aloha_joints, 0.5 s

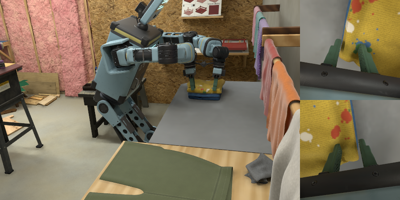R joints 126 26 -104 116 85 -85 85, 444 -102 914, 15 -13 -98, 6 -99 14, 36. L joints 120 -11 -103 42 113 -81 -126, 570 -94 915, -12 -16 -98, -7 99 -15, 36. Torso joints 406. Base. Camera 741 -1719 1512, -31 87 -38, 95 31 -7
[2.092, -0.188, -1.795, 0.738, 1.980, -1.410, -2.205, 0.33, 2.205, 0.461, -1.814, 2.017, 1.481, -1.486, 1.479, 0.33, 0.406, 0.000, 0.000, 0.000]

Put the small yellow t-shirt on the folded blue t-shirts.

[2.119, -0.182, -1.762, 0.736, 1.993, -1.432, -2.208, 0.35, 2.253, 0.461, -1.792, 2.022, 1.541, -1.525, 1.469, 0.35, 0.409, 0.000, 0.000, 0.000]
